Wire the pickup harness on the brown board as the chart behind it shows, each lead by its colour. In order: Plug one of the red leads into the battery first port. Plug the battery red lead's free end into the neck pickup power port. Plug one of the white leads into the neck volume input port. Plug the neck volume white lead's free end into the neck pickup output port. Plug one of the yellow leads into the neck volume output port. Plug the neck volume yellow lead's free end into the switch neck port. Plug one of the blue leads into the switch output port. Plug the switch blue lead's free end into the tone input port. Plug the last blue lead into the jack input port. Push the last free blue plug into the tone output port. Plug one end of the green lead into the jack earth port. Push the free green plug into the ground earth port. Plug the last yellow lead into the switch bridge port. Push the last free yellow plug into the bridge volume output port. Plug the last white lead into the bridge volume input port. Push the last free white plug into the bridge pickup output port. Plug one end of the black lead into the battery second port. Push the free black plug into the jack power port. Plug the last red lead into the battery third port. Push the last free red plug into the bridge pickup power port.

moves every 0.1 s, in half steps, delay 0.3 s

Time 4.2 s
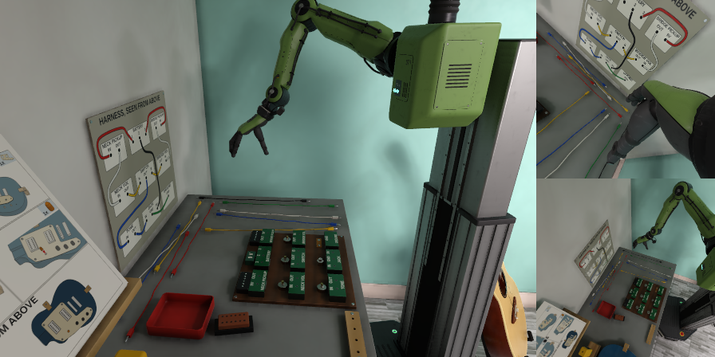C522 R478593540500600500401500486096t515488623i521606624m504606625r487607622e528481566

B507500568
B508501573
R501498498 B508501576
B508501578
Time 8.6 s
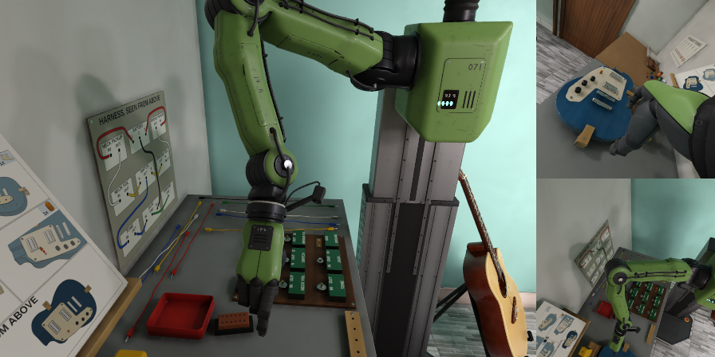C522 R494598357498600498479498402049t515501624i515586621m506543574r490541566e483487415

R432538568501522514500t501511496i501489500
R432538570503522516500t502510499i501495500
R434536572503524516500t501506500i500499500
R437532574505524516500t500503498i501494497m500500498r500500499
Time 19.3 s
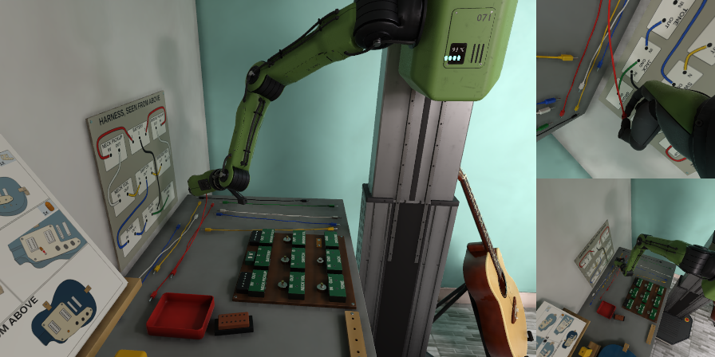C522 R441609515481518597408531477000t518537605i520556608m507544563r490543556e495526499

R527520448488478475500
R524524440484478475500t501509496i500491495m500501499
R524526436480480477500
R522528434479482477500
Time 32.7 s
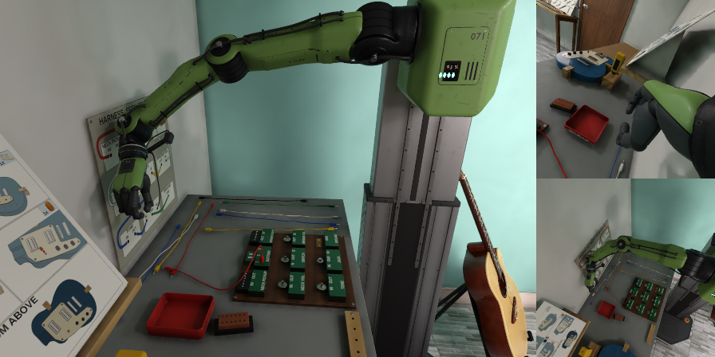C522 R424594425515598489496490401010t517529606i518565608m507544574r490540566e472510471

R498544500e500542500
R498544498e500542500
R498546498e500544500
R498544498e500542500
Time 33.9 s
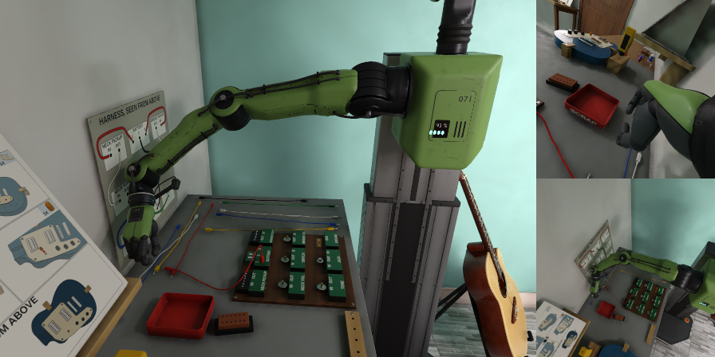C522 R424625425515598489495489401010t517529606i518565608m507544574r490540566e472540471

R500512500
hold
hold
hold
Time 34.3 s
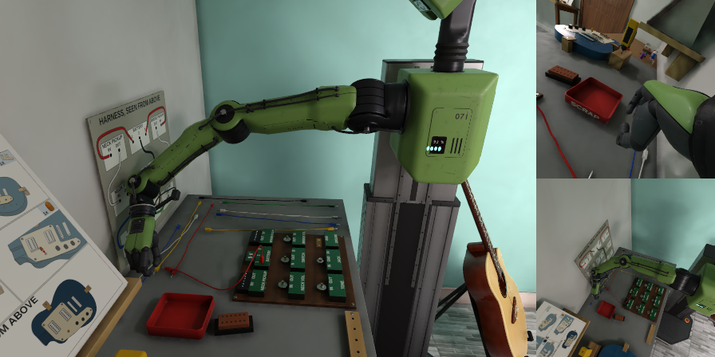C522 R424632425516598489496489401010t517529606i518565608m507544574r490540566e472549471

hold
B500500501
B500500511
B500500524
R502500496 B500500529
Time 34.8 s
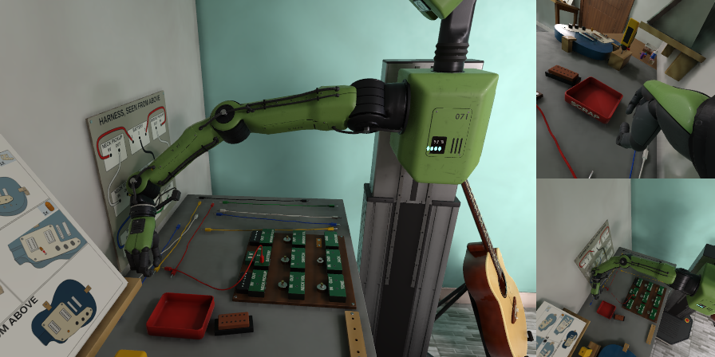C522 R424632425516598489496489401010t517529606i518565608m507544574r490540566e472549471

B500500520
R500500500
hold
hold
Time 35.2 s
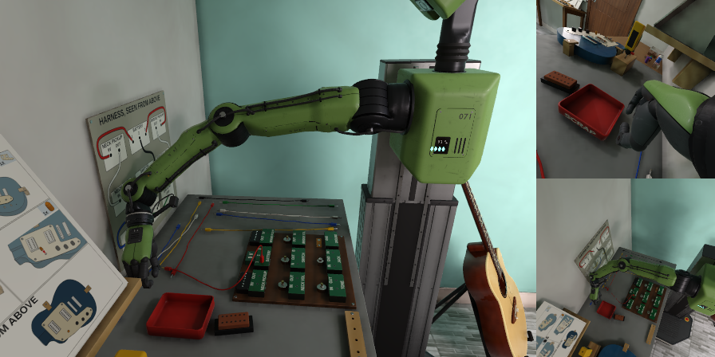C522 R427632413516598490502489401010t517529606i518565608m507544574r490540566e472549464

hold
hold
R516520510496492504500
R527536523494486506500
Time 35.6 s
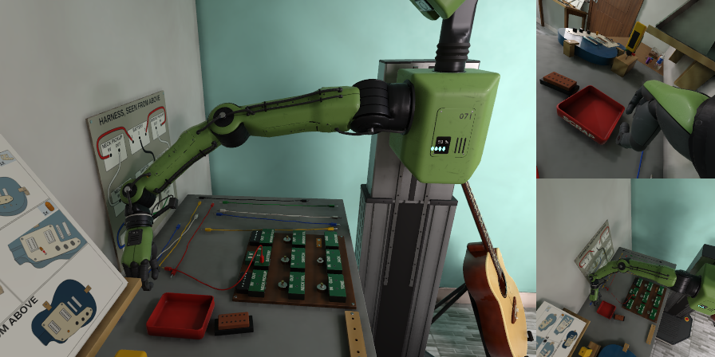C522 R427632413516598490503489401010t517529606i518565608m507544574r490540566e472549462

R507518538494484508500
R481488545498486510500
R469472537500490510500
R471468525502494508500
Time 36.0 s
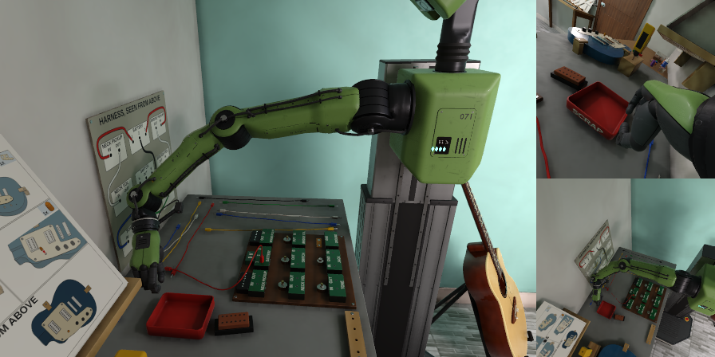C522 R430636416514598488510487401010t517529606i518565608m507544574r490540566e473551464

R482480513
hold
R500498502
hold
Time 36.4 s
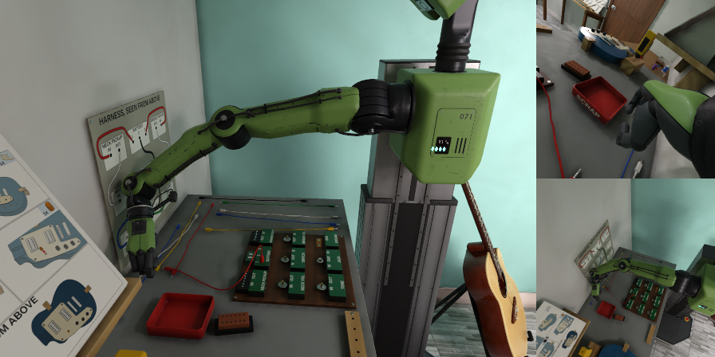C522 R424631423508599489517488402010t517529606i518565608m507544574r490540566e473551465

R502500500
hold
R502510500e500510500
R500522500e500522500
R500528500e500528500
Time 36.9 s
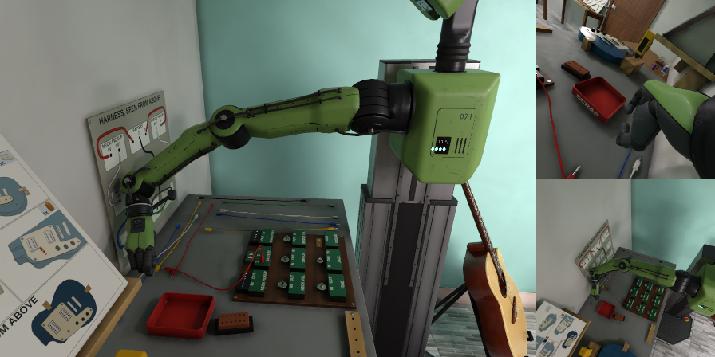C522 R424631424508599489517488402010t517529606i518565608m507544574r490540566e473551464

R498520500e500522500
hold
hold
hold
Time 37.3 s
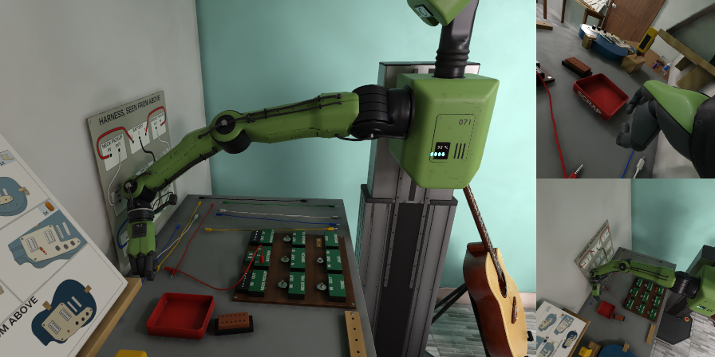C522 R424635424508599489517488402010t517529606i518565608m507544574r490540566e473556464

R502500500
hold
R502510500500502502500
R500530500500508506500
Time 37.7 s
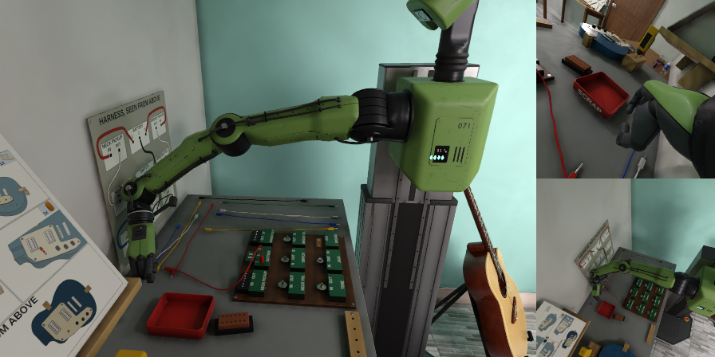C522 R424635424508599489517488402010t517529606i518565608m507544574r490540566e473556464

R500548498500512510500
R502556498500512514500
R502552500500512514500
R500540500498508514500
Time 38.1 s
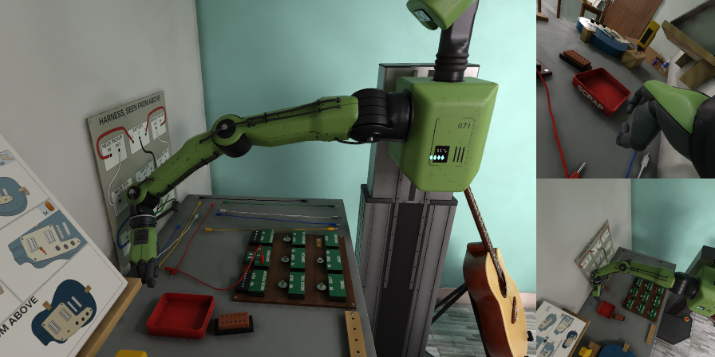C522 R424642424504599489513489401010t517529606i518565608m507544574r490540566e474558466

R500530500498504512500
R500520500500502510500
R500514500500500506500
Rt500500501
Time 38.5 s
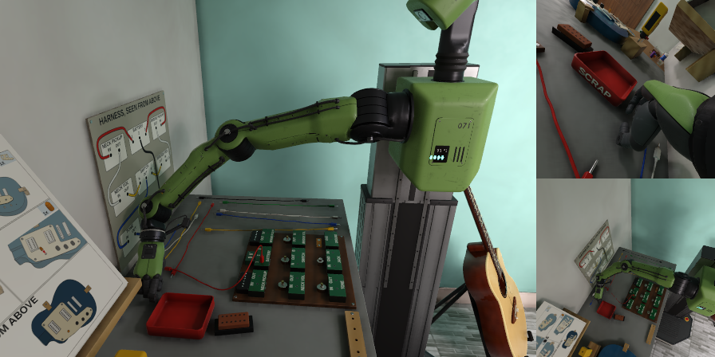C522 R423650424494599489508489401010t517529606i518565608m507544574r490540566e475561469

hold
Rt501499502
R502506496t500498503
hold
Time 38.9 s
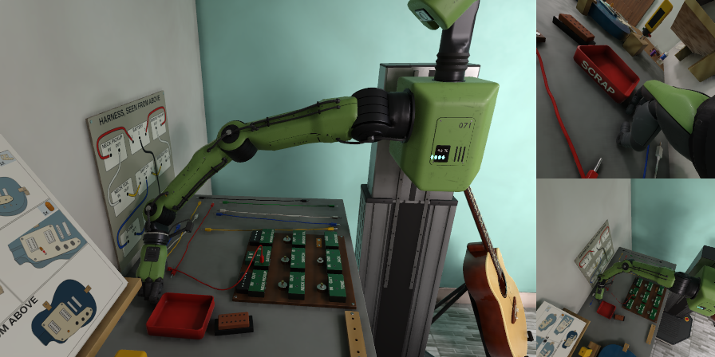C522 R423652424490599489508490401009t517531604i518565608m507544574r490540566e475562470

R500504496t500498504
R500504496498500500500t500503502i500495500
R500506498
Rt500504501i501495500
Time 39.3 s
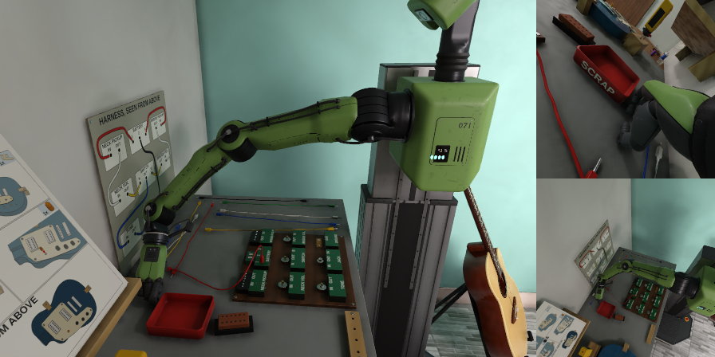C522 R423652424490599489508490401009t517530605i518565608m507544574r490540566e475562470

Ri501495500
Ri500495500
Rt500502501i500495500
Rt500502501i500496500
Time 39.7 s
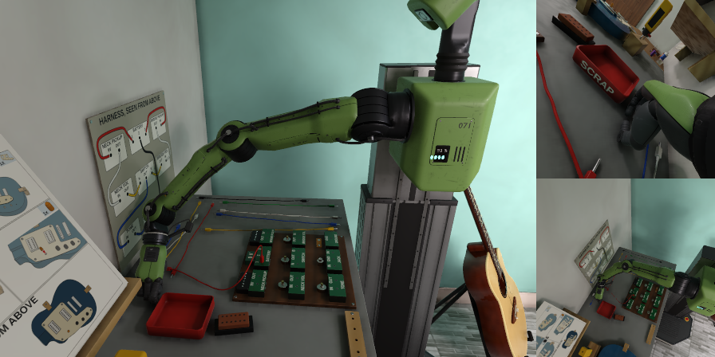C522 R423652424490599489508490401003t517533605i518560608m507544574r490540566e475562470

Rt500503501i500496500
Ri500496500
Rt500503501
hold
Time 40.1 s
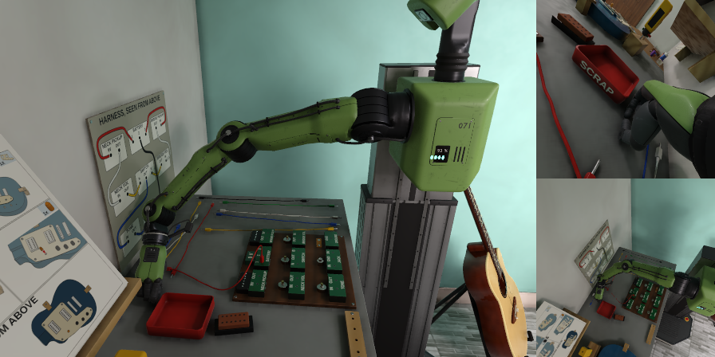C522 R423652423490599489508490401000t517536605i519554607m507544574r490540566e475562470

Rt500503501
Rt500503501
hold
Rt500503501
Rt501500500i500499500
R500506502t501502499i501497499m500500498r500500498
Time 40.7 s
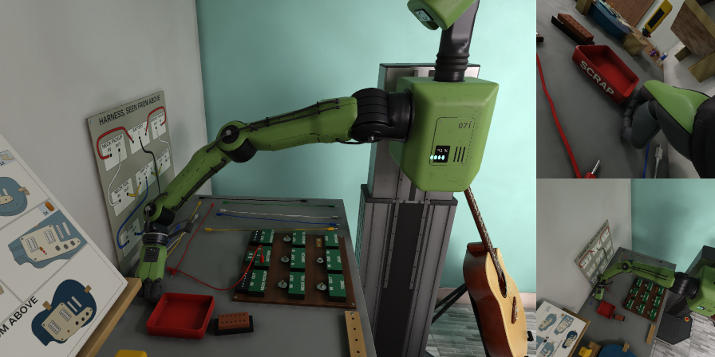C522 R423652423490599489508489401000t517540606i519552607m507544574r490540566e475562470

Rt501504498i501495498m500500497r500500497
Rm500500497
Rm500500497r500500497
R502502502m500500497r500500497
R500498502500500496500m500500497
R500492500500500494500m500500497r500501497
R500482500500498492500i501495498m500500497
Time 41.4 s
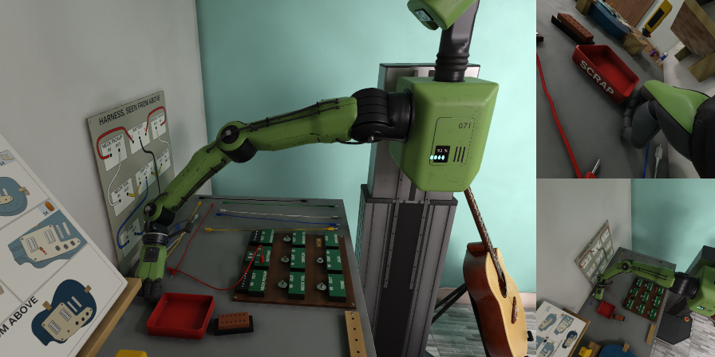C522 R423652423490599489508489401000t517540605i520551607m507544570r490540563e475562470

R502474500502498490500t501505497m500500497r500501497
R500468500502498488500m500500497
R500464500502496486500t501506497i500495497r500501498
R500462500502496486500m500501498r500501499
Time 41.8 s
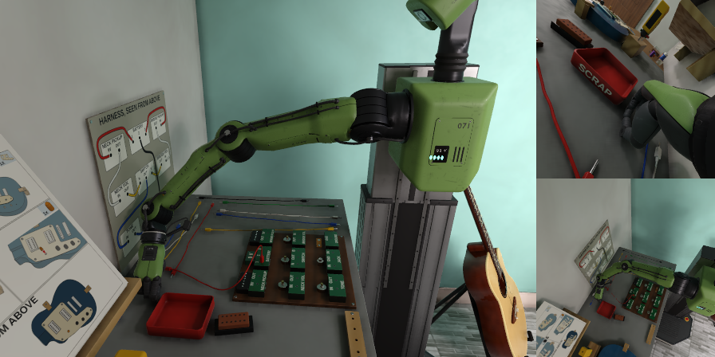C522 R423650423494599489508489401000t517540606i520551607m507544566r490541559e475561470

R500470500500498488500r500501499
R500484500t501505498i501496498r500501499
Rt501502499i501499499m500500501r500501500
Rm500499503r500500502
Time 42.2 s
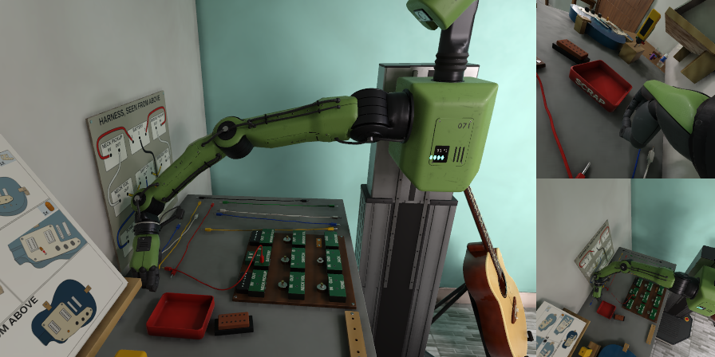C522 R423642423505599490509489401000t517540606i519550607m507545563r490542556e473558466

Rt500501499i500499499m500499504r500499503
Rr500499503
Rm500500502r500499502
Rt501499500i500501500m500500502r500499502
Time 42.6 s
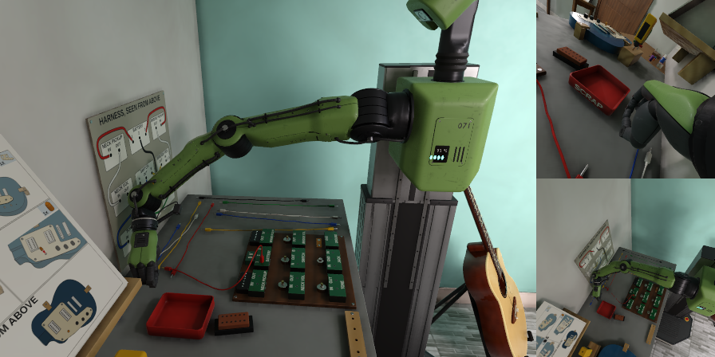C522 R423641424506599489509489401000t517540606i520551608m507545564r490543556e473558466

Rt500494500i499508500m500500505r500499504
Rt500490501i498513500m499500505r500499505
Rt500491500i498512500m499500505r500499505
Rm500500502
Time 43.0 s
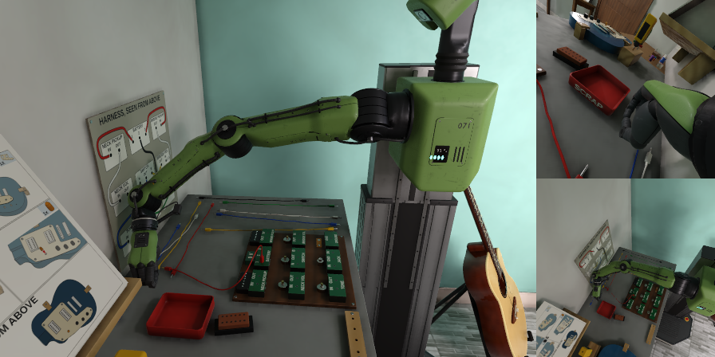C522 R423641423506599489509489401000t517539606i519552608m507544568r490541560e473558466

Rt500498500m500500502
hold
hold
hold
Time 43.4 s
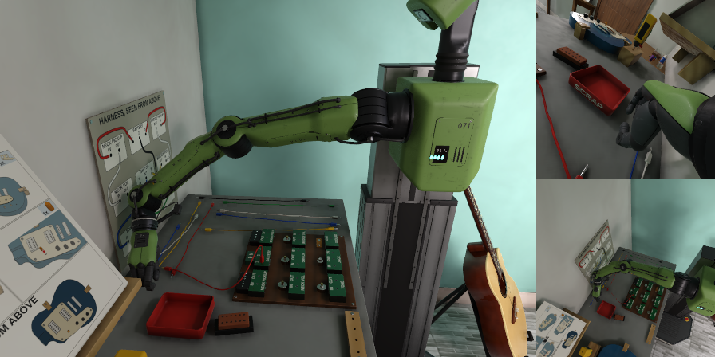C522 R423641423506599489509489401010t517529606i517566608m506544574r490540566e473558466

hold
R504498500500498500500
R504496500500496500500
R504496500500496500500
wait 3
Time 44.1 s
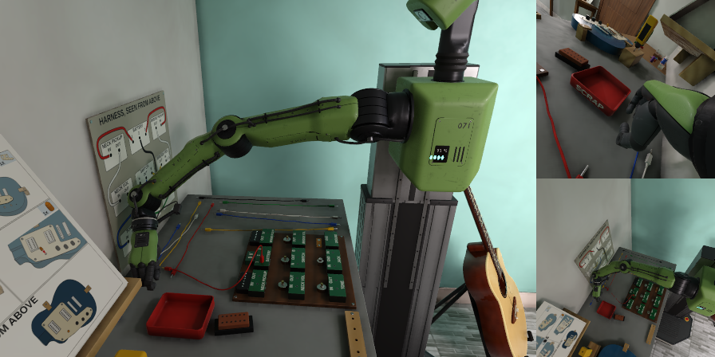C522 R424640423507599489511489401011t517529606i517566608m506544574r490540566e473557466

hold
R500498500
R500496500
R500494500
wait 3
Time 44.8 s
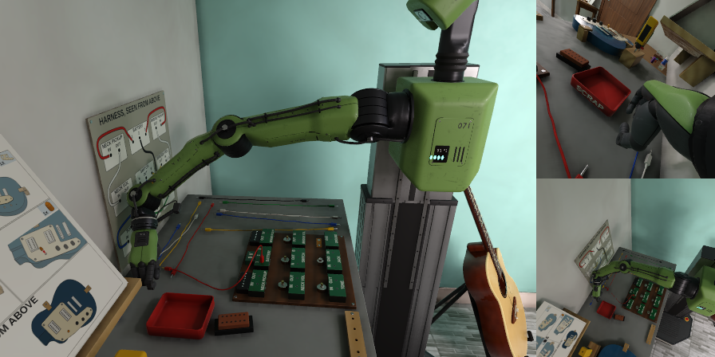C522 R424640424507599490511489401011t517529606i517566608m506544574r490540566e473557466

R513498474492492500500
R528496449484484502500
R532492435480480507500
R532488433478478509500
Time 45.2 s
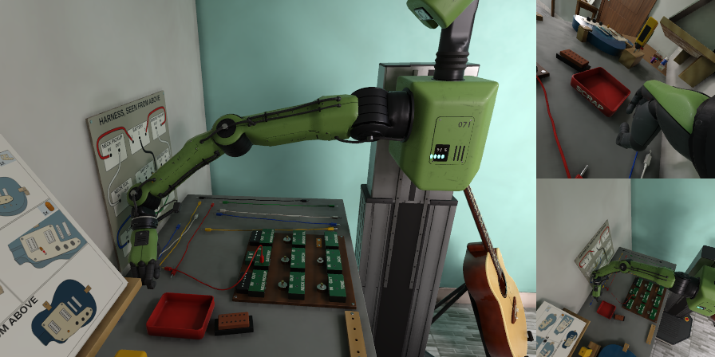C522 R424639423507599489512488401011t517529606i517566608m506544574r490540566e473557466

R530486435476478511500
R526484439474480513500
R522484441474482515500
R520482443474484515500
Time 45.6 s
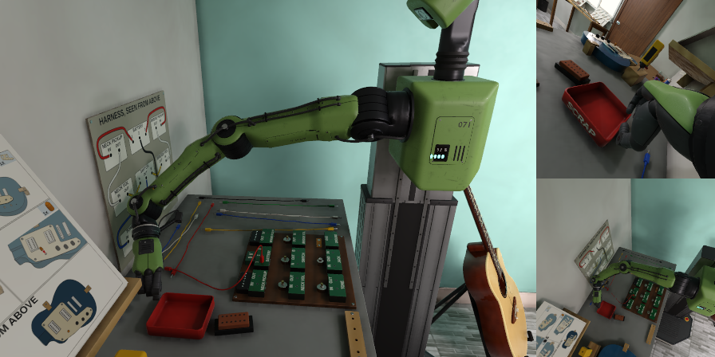C522 R431638408505597475528474408011t517529606i517566608m506544574r490540566e473557465

R520480443472484515500
R522480445472484517500
R520480445475486519500
R520478445475488519500
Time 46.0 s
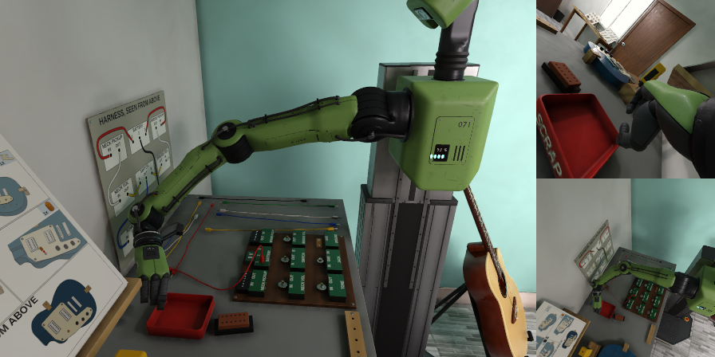C522 R435634394499590457544461419011t517529606i517566608m506544574r490540566e474560464

R520478449474490517500
R519478453474490517500
R515480462478492515500
R513486470484496510500
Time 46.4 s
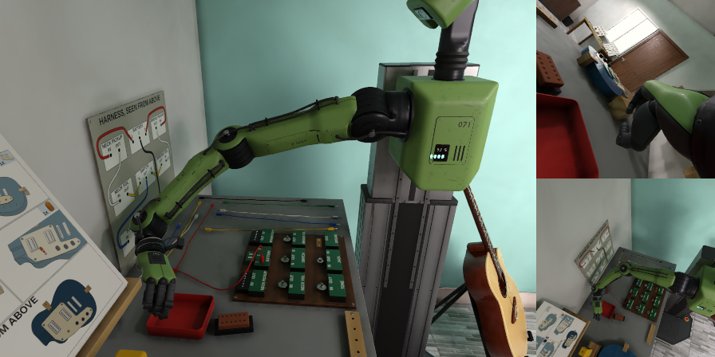C522 R440629381493579439558454433011t517529606i517566608m506544574r490540566e474563463

R507492482490498506500
hold
hold
hold
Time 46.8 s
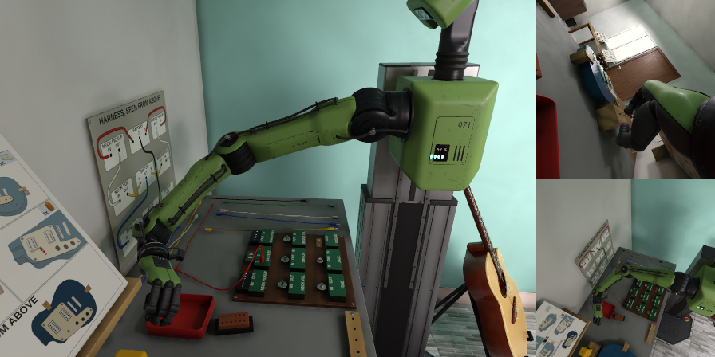C522 R443624373489568428566451443011t517529606i517566608m506544574r490540566e475567462

B500500497
B499500488
B497500475
R500500504 B495500461
R498498506 B494500450
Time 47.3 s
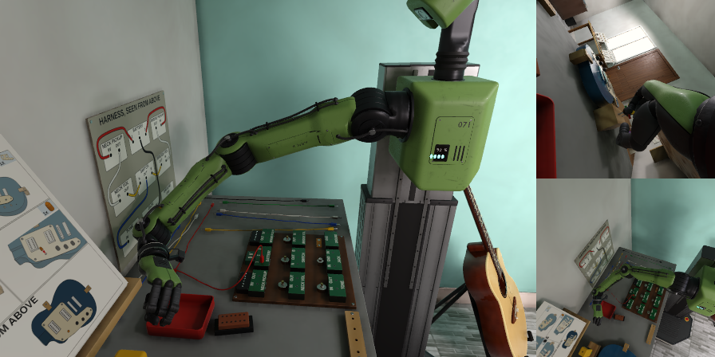C522 R442624375488568428565451442011t517529606i517566608m506544574r490540566e476567464

B493500440
R500500502 B492500433
B492501428
R500500502 B492501426
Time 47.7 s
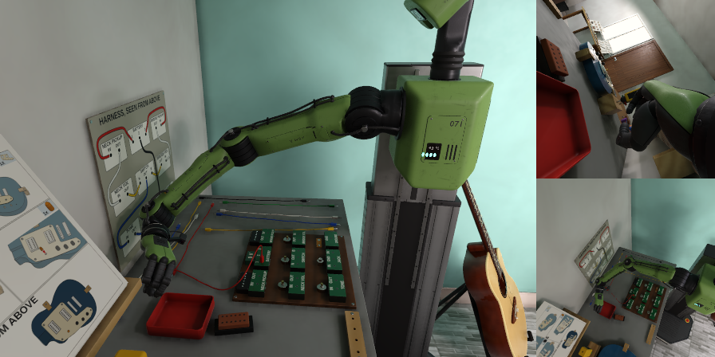C522 R432624397479568430558451435011t517529606i517566608m506544574r490540566e476567478

B492501427
B492501429
B492501434
B493500442
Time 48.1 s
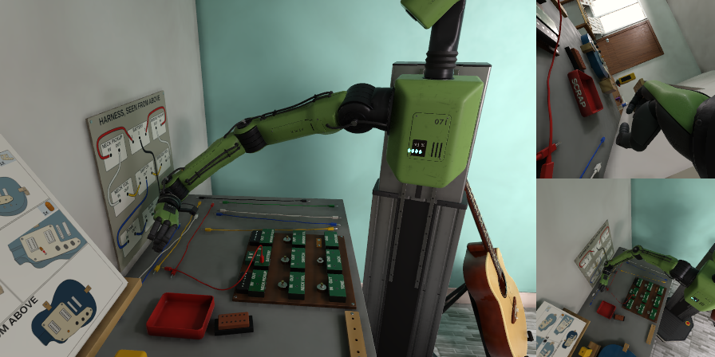C522 R422625440464568436542451424011t517529606i517566608m506544574r490540566e483567508

B494500451
R500500496 B496500462
B497500474
R499498496 B498500488
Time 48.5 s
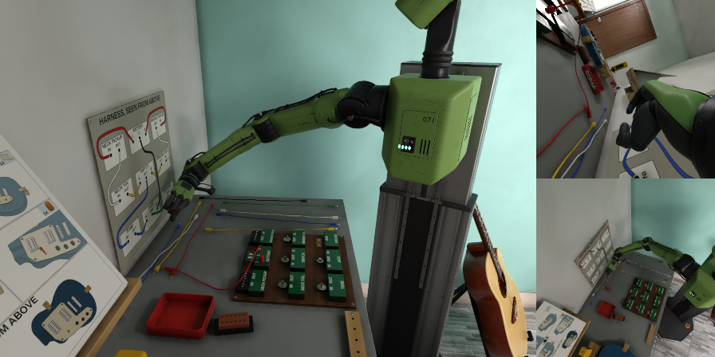C522 R422624478452568444526450417011t517529606i517566608m506544574r490540566e495568534

R501498494
hold
hold
hold
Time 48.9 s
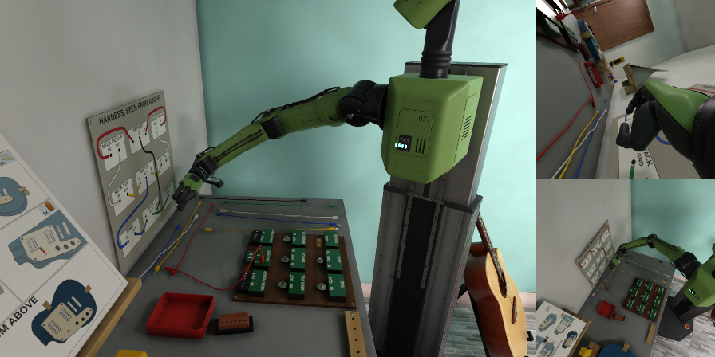C522 R424624490449568448521450416011t517529606i517566608m506544574r490540566e502567544

hold
R489508476500508507500
R479518448504518515500
R473522435505524516500
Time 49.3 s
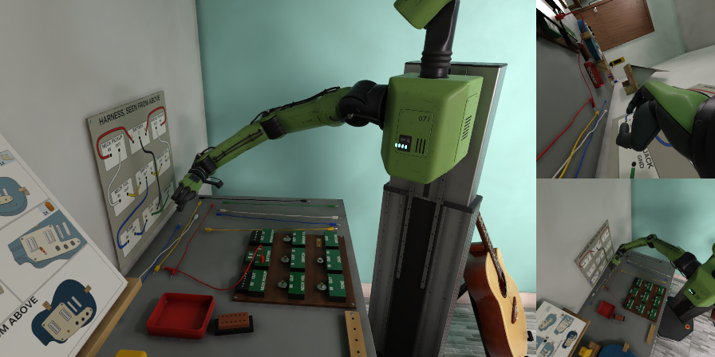C522 R424624490449568448521451416011t517529606i517566608m506544574r490540566e502567543

R474520432506528518500
R477516432509530518500
R481512434511532514500
R487508440511532512500
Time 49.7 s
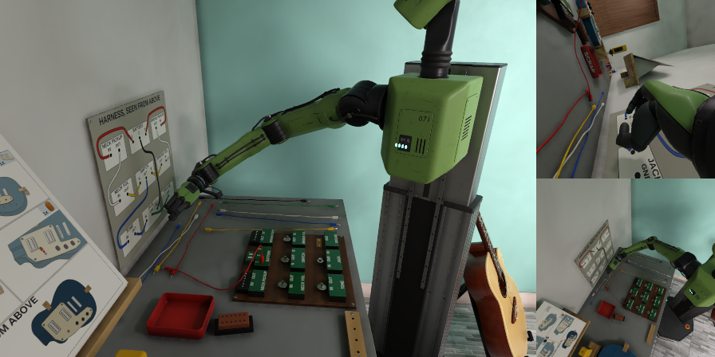C522 R418628479436564457514455412011t517529606i517566608m506544574r490540566e503572543

R492504443513532510500
R499500448515532506500
R504496452514532502500
R509490458514532499500
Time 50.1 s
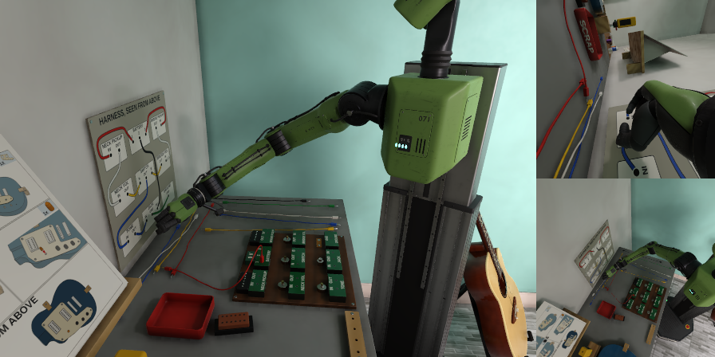C522 R414630466422559479496463407011t517529606i517566608m506544574r490540566e506581539

R514488462516530495500
R522486466517528492500
R526484471514526489500
R524484479513522488500
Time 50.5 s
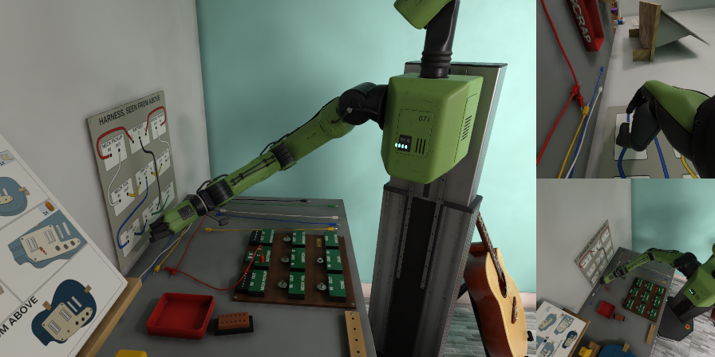C522 R415629458419559506474473407011t517529606i517566608m506544574r490540566e509592532

R521486484512516489500
R513492490
R505498496502502499500
hold
